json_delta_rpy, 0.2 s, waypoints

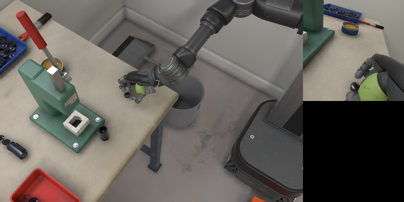R 466 -581 23, 45 -6 -89, -17 -98 -2, 19, tips 18 26 98, 20 74 98, 6 50 71, -12 46 64, -26 44 58. Camera 881 -211 965, -41 -27 -87, -57 82 1

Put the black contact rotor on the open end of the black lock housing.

{"arm": {"position": {"x": -0.4, "y": -2.8, "z": -5.0}, "rotation": {"roll": 0.0, "pitch": 0.1, "yaw": 0.0}, "thumb": {"thumb_x": -0.1, "thumb_y": 0.0, "thumb_z": 0.0}, "index": {"index_x": -0.1, "index_y": -0.5, "index_z": 0.1}, "middle": {"middle_x": 0.0, "middle_y": 0.0, "middle_z": -0.7}, "ring": {"ring_x": 0.0, "ring_y": 0.7, "ring_z": 0.0}, "little": {"little_x": 0.0, "little_y": 0.0, "little_z": 0.3}}}
